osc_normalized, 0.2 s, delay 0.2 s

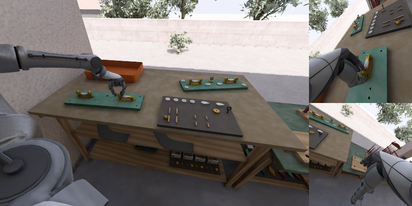R 501 -451 255, 0 0 -100, 100 0 0, 104, tips 9 -10 133, 25 112 135, 7 113 135, -11 113 131. L 555 532 66, -2 1 -100, -87 49 2, 22, tips 15 -31 135, 26 -70 136, 7 -70 135, -11 -45 68. Base. Head 29 39. Camera 128 43 483, 68 38 -63, 49 -87 0

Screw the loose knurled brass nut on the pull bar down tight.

[0.000, 0.000, 0.000, 0.000, 0.000, 0.000, -1.00, 0.000, 0.000, 0.000, 0.000, 0.000, 0.000, 0.000, 0.000, 0.000, 0.000, 0.000, 0.000, 0.002, -0.004, 0.004, -0.014, 0.000, 0.462, 0.58, 0.000, 0.000, 0.000, 0.000, 0.000, 0.000, 0.000, 0.000, 0.000, 0.000, 0.000, 0.000, 0.000, 0.000, 0.000, 0.000, 0.000]
